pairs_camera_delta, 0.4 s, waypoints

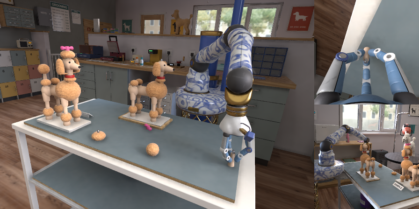R 246 171 607, 3 96 27, -87 -11 47, 10, tips 0 -13 146, 11 7 147, -11 6 146. Base. Camera 385, 5 -95 -31

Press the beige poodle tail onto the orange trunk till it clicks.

position x=-36 y=-60 z=-12 grip=-10 thumb thumb_x=+0 thumb_y=+16 thumb_z=-10 index index_x=-21 index_y=-12 index_z=-15 middle middle_x=+21 middle_y=-11 middle_z=-14
